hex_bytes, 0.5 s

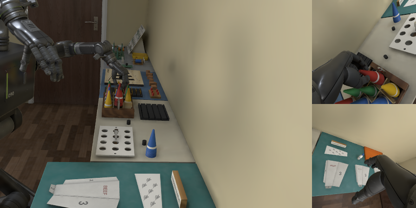R -291 245 761, 0 100 0, 95 0 -32, 96, tips 15 -12 123, 21 106 124, 4 106 125, -13 107 122, -28 104 102. L -144 518 1466, 5 100 -2, -94 5 34, 12, tips 15 -33 124, 23 -60 125, 6 -60 126, -10 -42 56, -22 -42 51. Base. Camera 680, 4 38 93, 99 -10 0

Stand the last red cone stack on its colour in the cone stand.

8008008008008008000008008008008008008008008008008008008008008008007F783784683976B809FFF800800800800800800800800800800800800800800800800800800
